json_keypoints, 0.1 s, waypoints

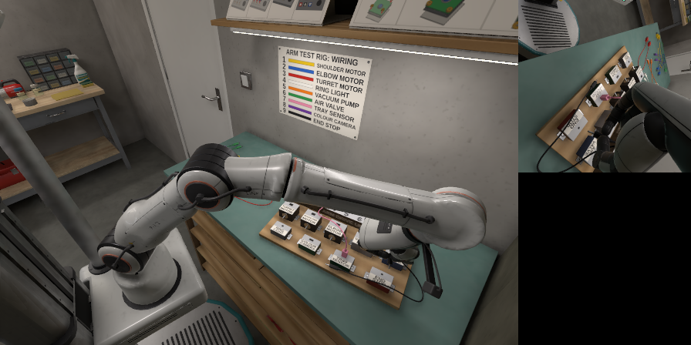R 628 -362 127, 51 -8 -86, -35 89 -29, 0, tips 25 53 156, 26 78 158, 10 64 89, -14 62 79, -32 59 72. Base. Camera 156 -547 731, 38 70 -60, 85 -52 -7
{"arm": {"points": [567.2, -352.6, 230.0, 631.9, -370.6, 130.1, 624.9, -352.8, 124.3], "thumb": [25.3, 53.2, 155.6], "index": [25.9, 78.0, 157.9], "middle": [9.5, 63.9, 88.7], "ring": [-14.4, 61.7, 79.4], "little": [-31.7, 59.2, 71.9]}, "base": [0.0, 0.0, 0.000]}

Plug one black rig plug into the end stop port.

{"arm": {"points": [553.0, -365.8, 221.1, 631.8, -373.3, 130.3, 627.8, -353.9, 127.4], "thumb": [29.2, 75.1, 142.6], "index": [30.8, 57.0, 143.9], "middle": [9.5, 63.8, 88.7], "ring": [-14.6, 61.9, 79.3], "little": [-31.1, 59.1, 72.0]}, "base": [0.1, -0.1, 0.000]}
